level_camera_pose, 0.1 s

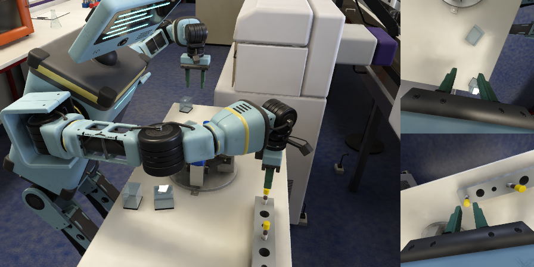R 201 599 737, 0 100 0, -23 0 -97, 26. L -13 531 1262, 0 100 -1, -98 0 19, 48. Base. Camera 727, 1 52 86, 100 -1 0
R550650434500600500477500403026 L497633565500600499402500519048 B500500500

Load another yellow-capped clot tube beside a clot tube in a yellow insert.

R550652435
